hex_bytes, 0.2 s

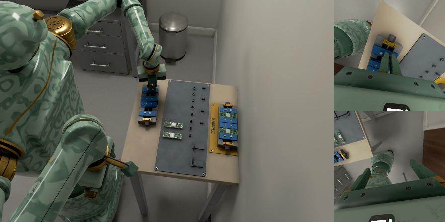R -148 649 229, 0 100 0, -13 0 -99, 110. L -52 904 716, 1 100 -1, 99 -1 13, 6. Base. Camera 1804, 1 83 55, 100 -1 0

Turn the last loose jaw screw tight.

8008008008008008000008008008008047FF8B6CE9800800800
